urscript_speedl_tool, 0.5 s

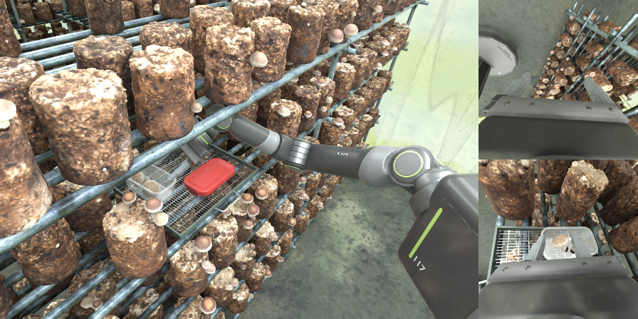R -168 570 671, -69 57 -44, -69 -36 63, 53. L -22 755 10, -20 90 38, -93 -30 22, 110. Camera 1850, 4 61 79, 100 -7 0

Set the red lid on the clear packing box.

speedl(in_tool([-0.036, -0.133, -0.071, -0.10, -0.12, 0.65]), a=5) # right
rq_move(132) # right
speedl(in_tool([0.000, 0.000, 0.000, 0.00, 0.00, 0.00]), a=5) # left
rq_move(0) # left
